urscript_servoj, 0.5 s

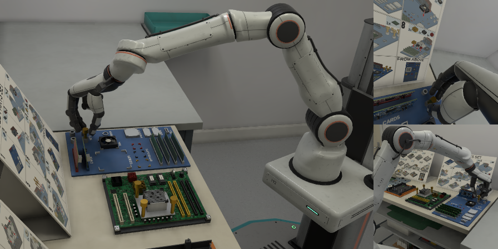R joints 31 30 82 -43 47 41, 662 -419 58, 1 1 -100, 42 -91 0, 21, tips 21 45 176, 33 87 178, 8 88 178, -14 58 91, -30 56 81. Torso joints 357. Base. Camera 1209 690 791, -56 -66 -49, -80 60 11
servoj([0.5331, 0.5210, 1.4256, -0.7510, 0.8223, 0.7200])
rq_move(216)
set_thumb([0.021, 0.045, 0.176])
set_index([0.033, 0.087, 0.178])
set_middle([0.008, 0.088, 0.178])
set_ring([-0.014, 0.058, 0.091])
set_little([-0.030, 0.056, 0.081])
set_torso([0.357])
set_base([0.000, 0.000, 0.0000])

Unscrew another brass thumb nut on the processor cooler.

servoj([0.5329, 0.5076, 1.4031, -0.7412, 0.8588, 0.6827])
rq_move(215)
set_index([0.033, 0.088, 0.178])
set_ring([-0.014, 0.057, 0.093])
set_little([-0.030, 0.055, 0.085])
set_base([0.000, 0.000, -0.0003])
